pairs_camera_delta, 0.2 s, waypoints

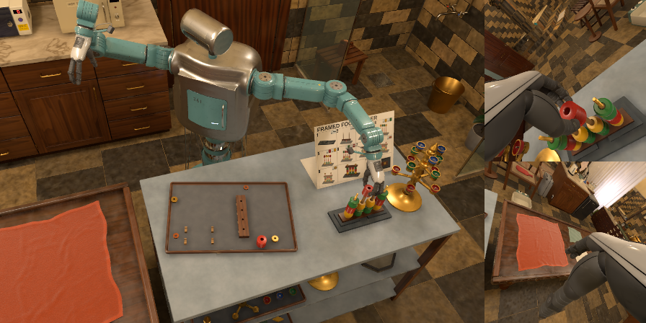R -591 -336 1533, -7 66 75, -35 69 -64, 96, tips 15 -12 123, 21 106 124, 4 106 125. L 517 110 1651, -8 67 74, -40 -70 59, 31, tips 15 -23 124, 24 -69 125, 6 -69 125. Base. Camera 2281, 7 -66 -75

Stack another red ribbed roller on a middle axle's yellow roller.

R: position x=+1 y=+0 z=+0 rotation rx=+0.0 ry=+0.0 rz=+0.1 | L: position x=-2 y=+12 z=+12 rotation rx=+0.5 ry=+0.5 rz=+0.0 grip=-14 thumb thumb_x=+2 thumb_y=-18 thumb_z=-4 index index_x=-1 index_y=+10 index_z=-2 middle middle_x=+0 middle_y=+9 middle_z=-3 | base forward=+0 left=+0 turn_left=+0.0
